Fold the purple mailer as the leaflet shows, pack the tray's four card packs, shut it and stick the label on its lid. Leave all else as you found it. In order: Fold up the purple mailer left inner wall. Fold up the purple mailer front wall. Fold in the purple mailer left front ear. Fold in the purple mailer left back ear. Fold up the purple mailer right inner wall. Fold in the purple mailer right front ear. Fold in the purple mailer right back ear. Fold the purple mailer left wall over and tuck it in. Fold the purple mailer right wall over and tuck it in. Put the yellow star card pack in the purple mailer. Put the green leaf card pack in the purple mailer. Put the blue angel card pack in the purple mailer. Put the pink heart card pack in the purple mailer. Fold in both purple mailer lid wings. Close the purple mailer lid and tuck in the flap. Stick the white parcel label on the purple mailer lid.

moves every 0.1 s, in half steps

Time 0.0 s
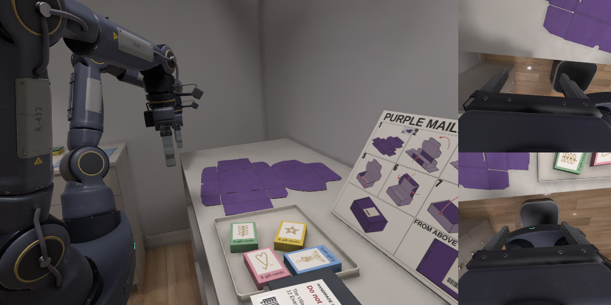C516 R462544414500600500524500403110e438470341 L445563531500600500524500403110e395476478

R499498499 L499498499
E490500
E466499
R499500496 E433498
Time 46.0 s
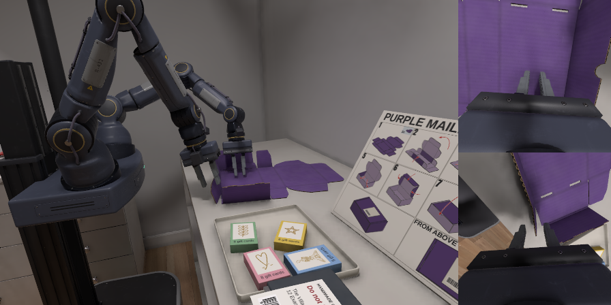C516 R483579450523597501595478479030e447455416 L506590496502595468400500495020e454493557

R502520500 L498514500
R500510500 L498518500
L498520500
R500504500500500504500
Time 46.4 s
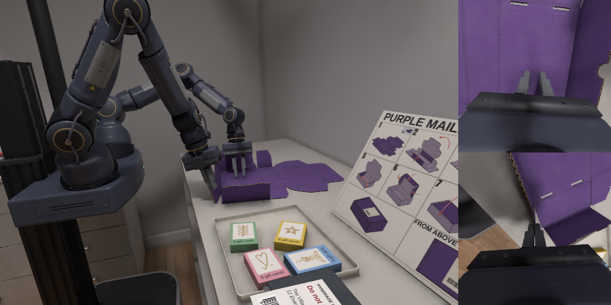C516 R484582450524597501595476479002e449456418 L506591496502595467400500495020e454494557

R502504500500508518500
R500502502502520530500
R488502508506548528500
R476504514508578520500
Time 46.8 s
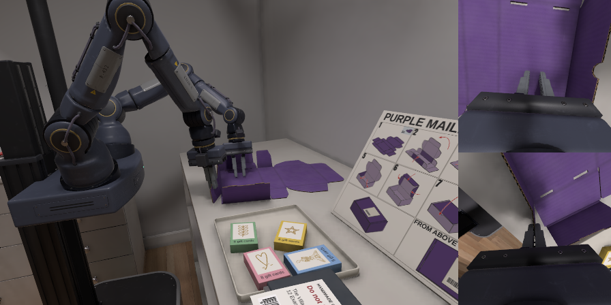C516 R483581451509600500592492461002e452459413 L506591496502595468400500495020e454494557

R470504522506590512500
R470504526506594506500
R474504532504592504500
R480504534504592506500
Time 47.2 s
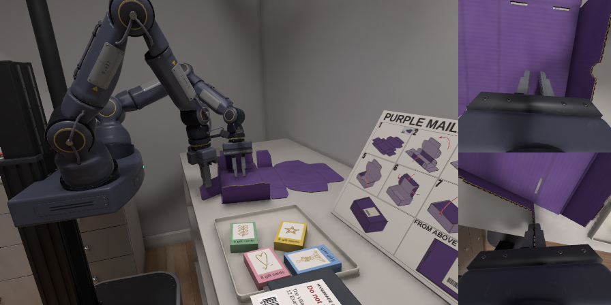C516 R478581456506600500545497411002e450457423 L506591496502595468400500495020e454494557

R486504538504592504500
R490504538504590504500
R498504540506590504500
R502502536504584504500 L498520500
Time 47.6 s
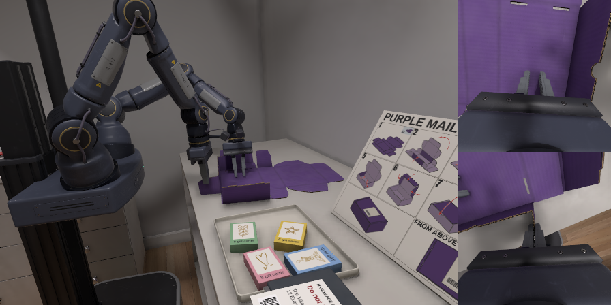C516 R477581464505600500476501403002e448455435 L506591496502595468400500495020e454494557

hold
R494504504502494502538
R488504488500452500500
R486504476496422500540e512504456
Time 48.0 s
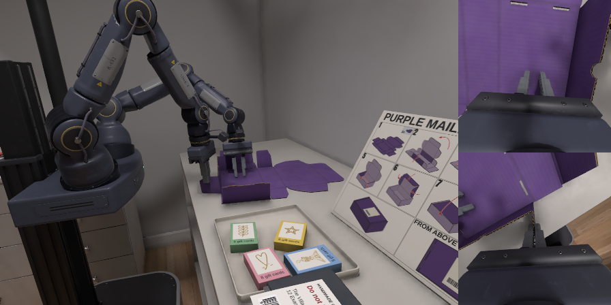C516 R478581465506600500465502406002e448455436 L506591496502595468400500495020e454494557

R492502468494410500540
R498494464494412498540
R498468474496436498540
R504446486498468498540
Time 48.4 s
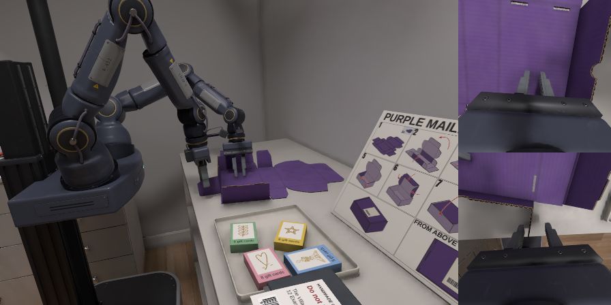C516 R476579458507600500530498405050e447454424 L506591496502595468400500495020e454494558

R536440494500494502540
R572448496502510504535
R598470498504516504500
R608492502504516504500
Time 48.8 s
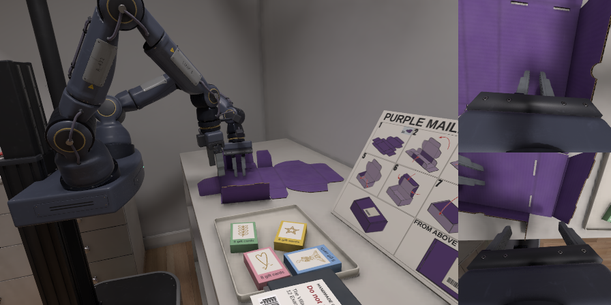C516 R487569457506600501530499405099e447455418 L506591496502595468400500495020e454494557

R612500502502514504500
R616500502502516504500
R614506502504516504500
R608514500504514502500
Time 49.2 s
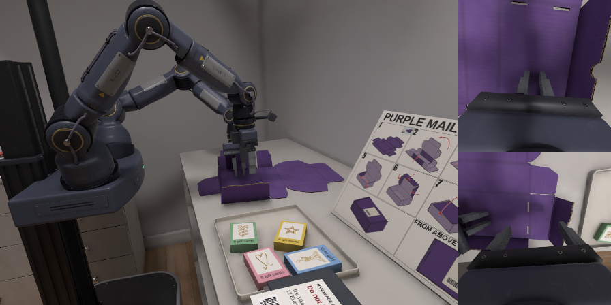C516 R515569457501600503517503401100e460466421 L506591496502595468400500495020e454494557

R602530500502514502500
R590544500502516502500
R554550500502512500500
R520546498502508500500
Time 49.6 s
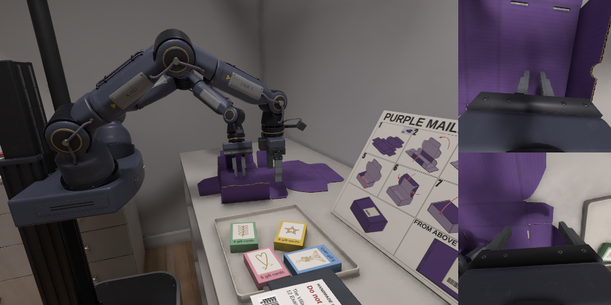C516 R533577457499600505507505400100e471482425 L506591496502595468400500495020e454494557

R502526500
hold
R498500500
hold
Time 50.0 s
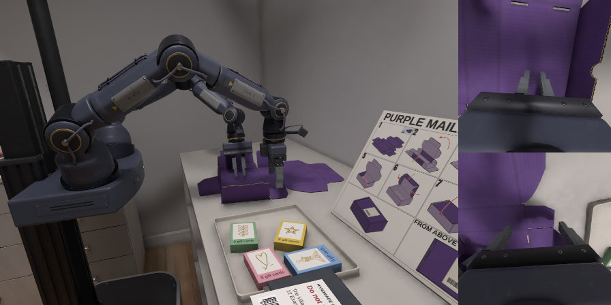C516 R534581457499600506505506400100e472484425 L506591496502595468400500495020e454494557

R498504500
R500526498
R500548496500502500500
R500546496
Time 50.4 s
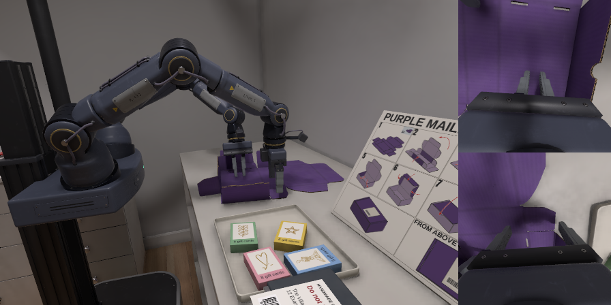C516 R534585457500600506505506400100e474487426 L506591496502595468400500495020e454494557

R498530500
R498522502
R498516504
R500508508
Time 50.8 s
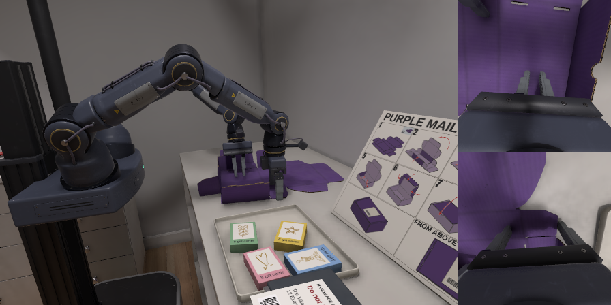C516 R534591457500600505504505400100e475489427 L506591496502595468400500495020e454494557

R498508514
R498508518
R498506520
hold
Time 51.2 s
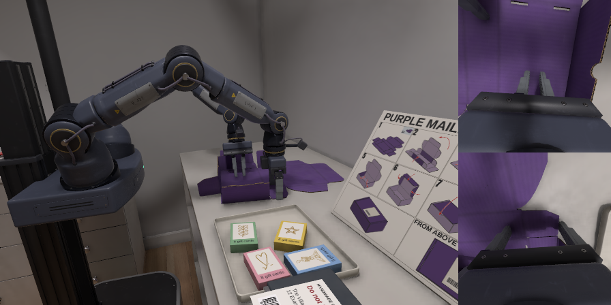C516 R534592458500600503504503400101e475490428 L506591496502595468400500495020e454494557

R496504516
R496494516
R496482516e498494488
R496470518
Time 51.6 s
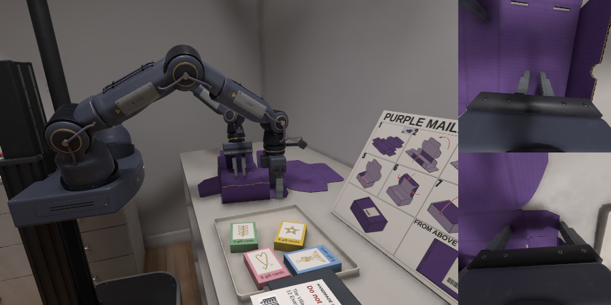C516 R534591458500600503504503400101e475489428 L506591496502595468400500495020e454494557

R496466520
R496462526504500500500
R496466526
R496490506510500500500
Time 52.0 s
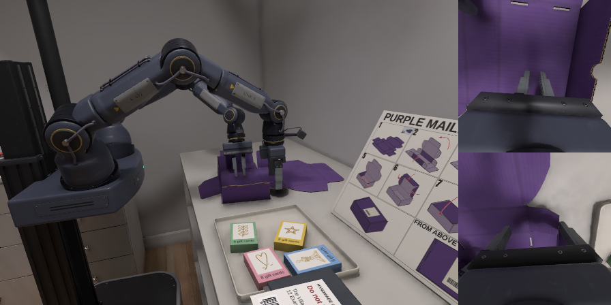C516 R534583460500600503504503400101e473485428 L506591496502595468400500494020e454494557

R498520482516500500500
R498534476518500502500 L496520498500502500500
R500532484516500502500
R498524494510500500500
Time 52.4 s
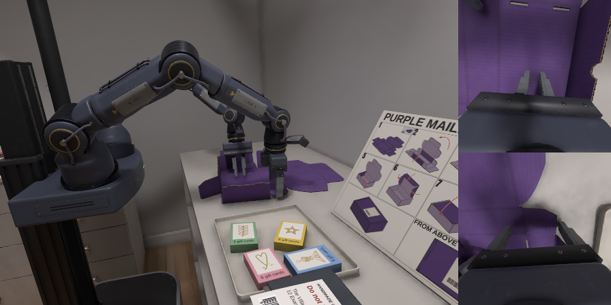C516 R534589457499599514504514401100e474488421 L506591496502595468400500495020e454494558

R498512502
R498502512502500500500
R498496518506500500490
R498474516516500500500
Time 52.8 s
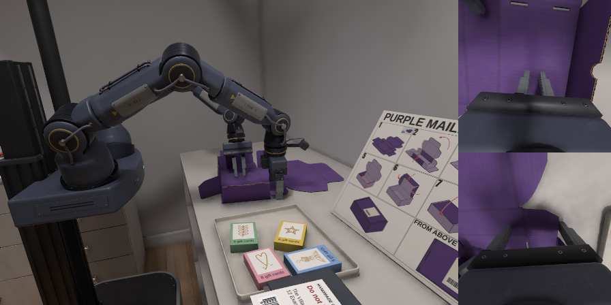C516 R534589458500599517504517402100e474489420 L506591496502595468400500495020e454494557

R498452510524500502500
R496440524522500502500
R496444536512500500469
R496462538500500500500
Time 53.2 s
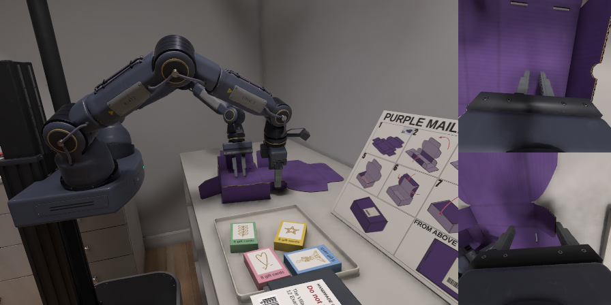C516 R534579462499596529504529404076e472485415 L506591496502595468400500495020e454494557

R498482536492500500468
R498494536496500500500
R496498542508500500487
R496510540516500500500
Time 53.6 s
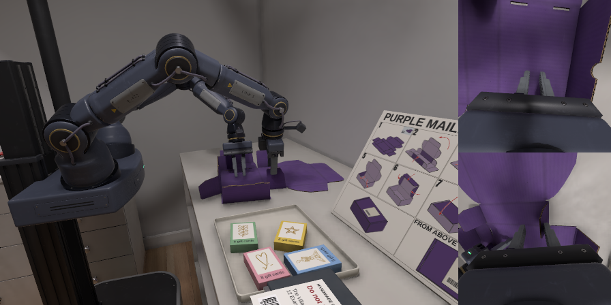C516 R533576470499596528504528404034e472484420 L506591496502595468400500495020e454494557

R498520538520500500500
R498528534520500502500
R498532530516500500500
R498536524510500500500
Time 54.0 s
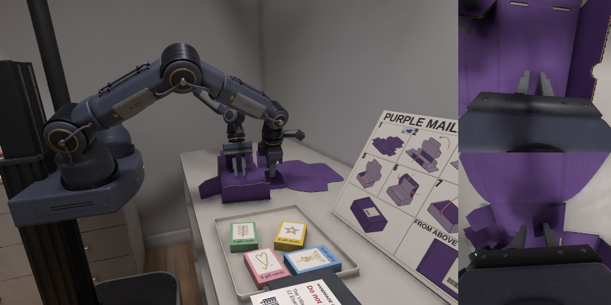C516 R533582478498591541504541409034e475491419 L506591496502595468400500495020e454494557

R498530516502500500500
R498496498494500500500
R500468480486500498500
R500464462474500498500
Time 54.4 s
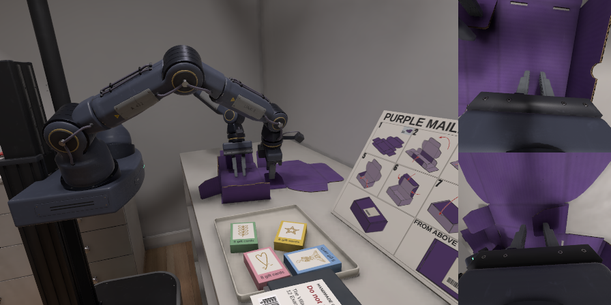C516 R533582478499593537504537407034e475490421 L506591496502595468400500495020e454494557

R502476452460500498487
R516490450446500498500
R528498450442500498465
R528496462462500498500
